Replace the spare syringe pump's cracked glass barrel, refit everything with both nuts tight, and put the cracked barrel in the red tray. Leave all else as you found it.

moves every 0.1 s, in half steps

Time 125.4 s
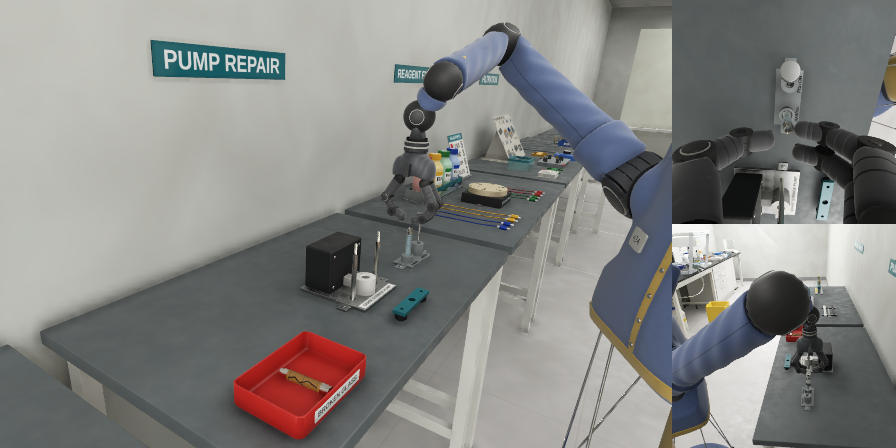C519 R553590530500600500584500445021t500477659i515521660m485521660e623474609

R501504498
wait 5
R502498496
hold
hold
hold
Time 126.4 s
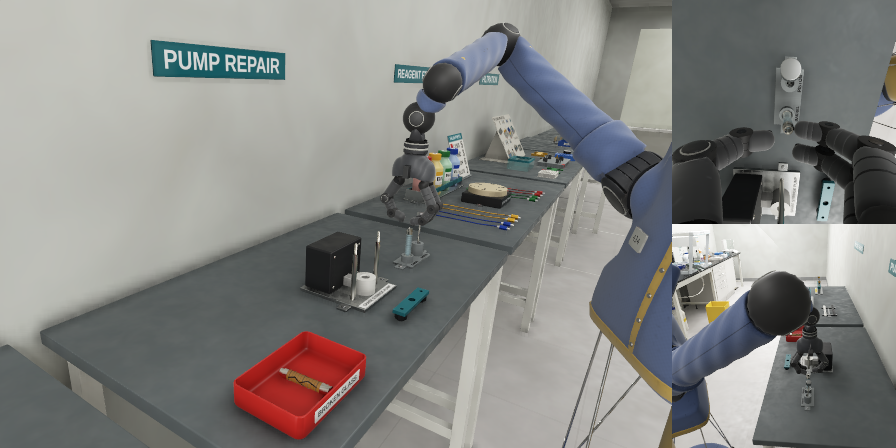C519 R553590530500600500584500445021t500477659i515521660m485521660e623474609

R503508497
R505522498
R505532498
R503536497
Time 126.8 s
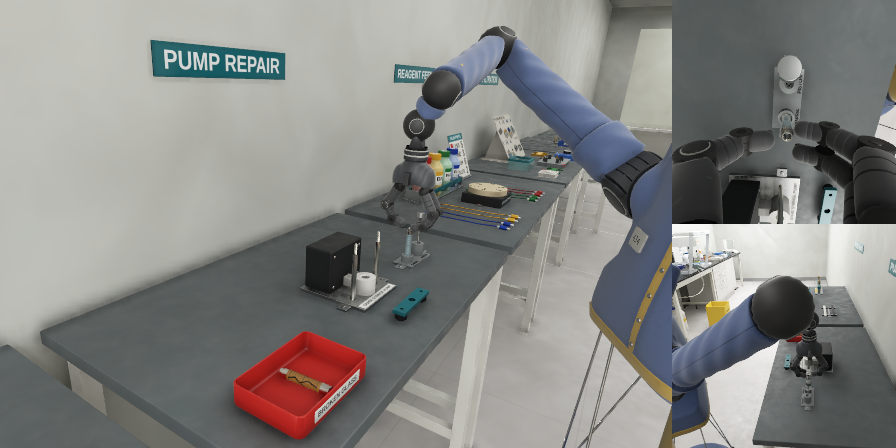C519 R553596530500600500584500445021t500477659i515521660m485521660e621476609

R502532496
R501524498e490512502
R503512499
hold
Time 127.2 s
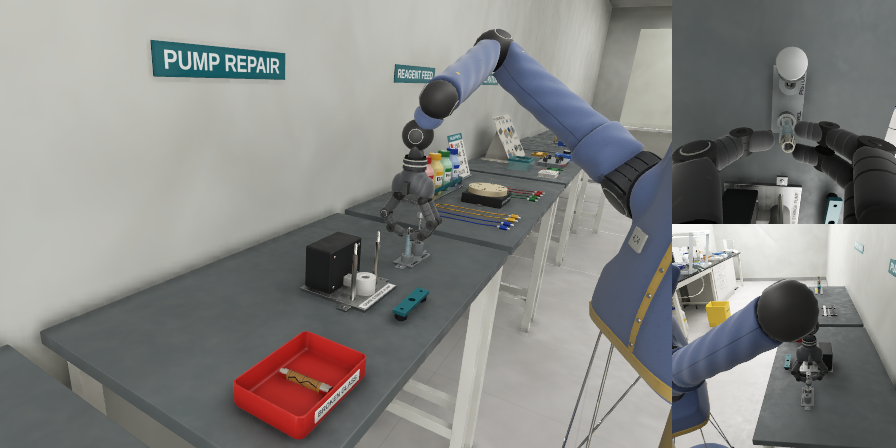C519 R553600530500600500584500445021t500477659i515521660m485521660e619478610

hold
Rt500505500i500496500m500496500
Ri500495500m500495500
Rt500505500i500495500m500495500
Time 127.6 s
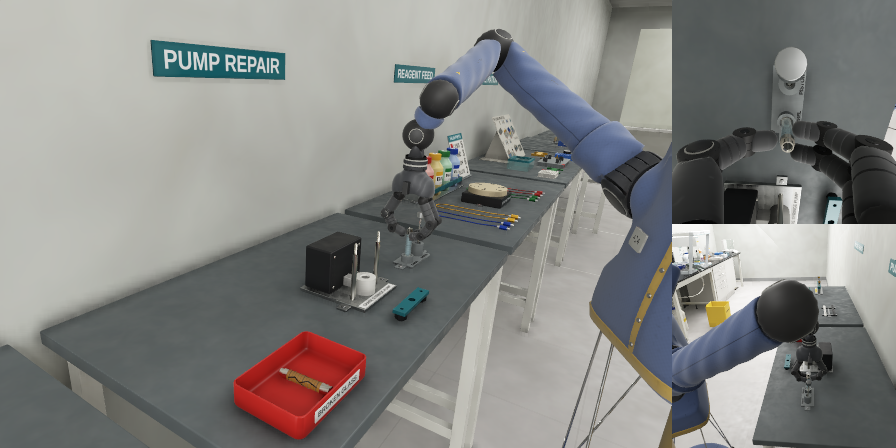C519 R553600530500600500584500445014t500481659i515518660m485518660e619478610

Rt500504500i500495500m500495500
Rt500503500i500495500m500495500
Rt500503500i500495500m500495500
Rt500504500i500495500m500495500
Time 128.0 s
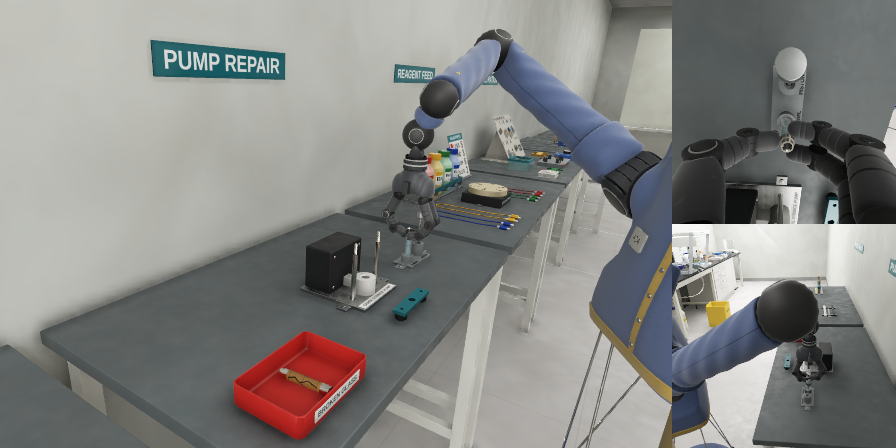C519 R553600530500600500584500445006t500484659i515513661m485513660e619478610

Rt500500499i500499500m500499500
Rt500502498i500498499m500499499
Rt500504496i500497497m500497497
Rt500506496i500496497m500496497
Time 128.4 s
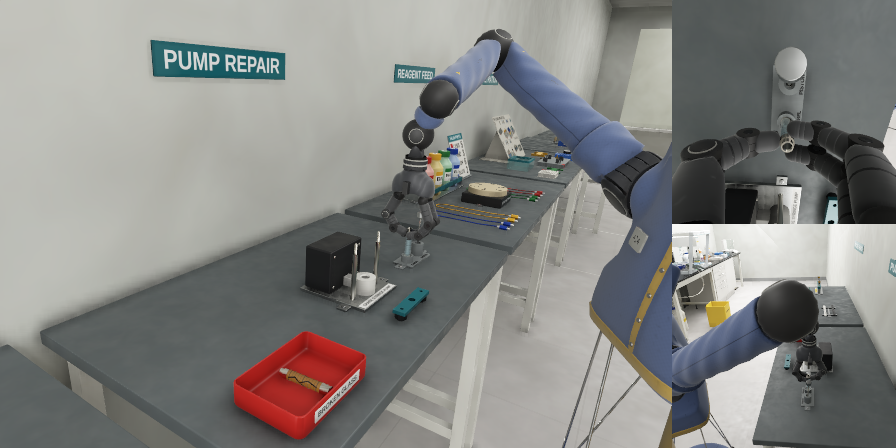C519 R553600530500600500584500445005t500485659i515512660m485512660e619478610

hold
R502498496t500505498i500495498m500496499
hold
hold
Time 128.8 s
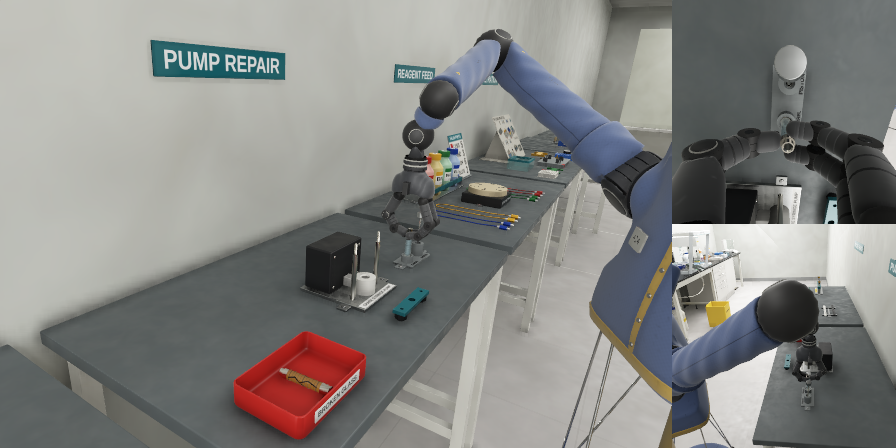C519 R553601530500600500584500445003t500486658i515512660m485511660e619479610

R501484498m500496498
R501470498t500505497i500495498
R503454499
R502442496
